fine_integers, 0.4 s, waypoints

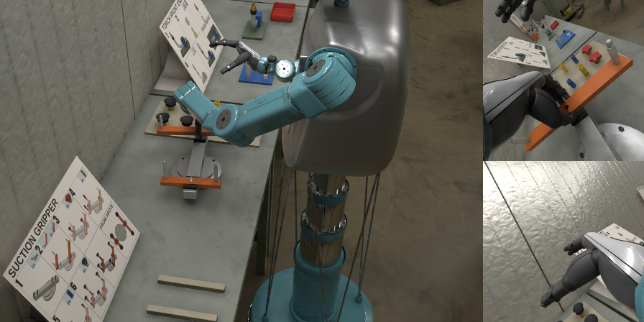R 402 -315 1100, 88 46 -9, 46 -81 38, 96, tips 15 -12 123, 21 106 124, 4 106 125. L 430 -132 935, 0 0 -100, -9 100 0, 25, tips 16 -26 124, 24 -66 125, 7 -66 126. Base. Camera 20 1511 2167, 13 -77 -63, -99 -17 1
40242,-31452,109990,-20670,-9565,-20730,9600,1500,-1200,12308,2122,10561,12426,403,10631,12533,43000,-13209,93523,-1413,31370,-32,2476,1583,-2601,12404,2444,-6585,12514,684,-6569,12557,0,0,0

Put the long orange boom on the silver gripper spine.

40231,-31443,109993,-20671,-9567,-20730,9600,1500,-1198,12308,2123,10560,12426,403,10630,12534,42999,-13207,92698,-1351,31380,-34,1024,1717,-4398,11858,2303,-5667,12253,595,-5663,12187,-2,0,0
